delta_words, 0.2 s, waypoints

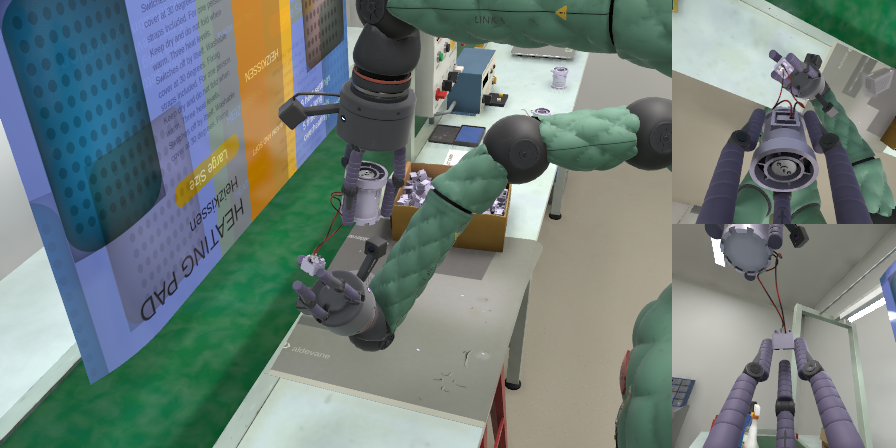R -61 550 745, -32 -80 -51, -32 -42 85, 25. L 8 449 748, -16 99 2, -49 -10 87, 48. Camera 937, -3 54 84, 100 5 0

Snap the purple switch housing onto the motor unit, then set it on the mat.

R right 1 close 25 L right 0 close 9
